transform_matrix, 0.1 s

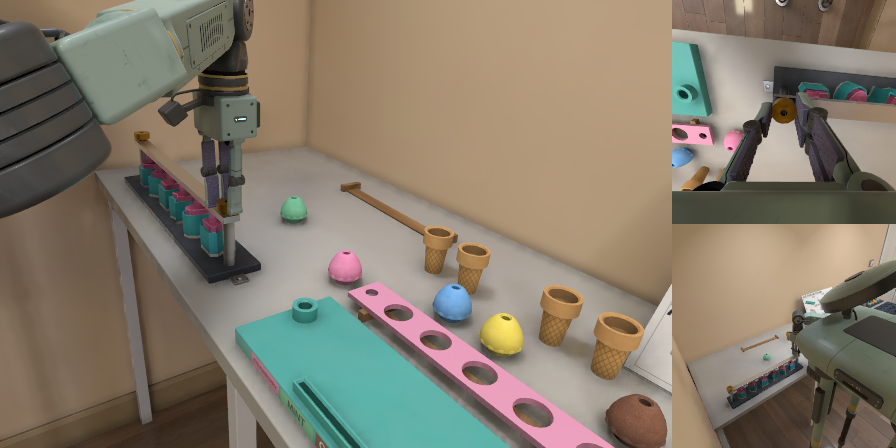R 514 -99 122, 0 0 -100, -9 100 0, 29. Base. Camera 265 -695 370, 55 73 -41, 81 -58 6
matrix: -0.996 -0.088 -0.002 0.514 -0.088 0.996 0.000 -0.099 0.002 0.000 -1.000 0.122; gripper: 0.029
base: 0.000 0.000 0.000

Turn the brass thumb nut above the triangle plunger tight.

matrix: -1.000 -0.018 -0.002 0.514 -0.018 1.000 0.000 -0.099 0.002 0.000 -1.000 0.122; gripper: 0.001
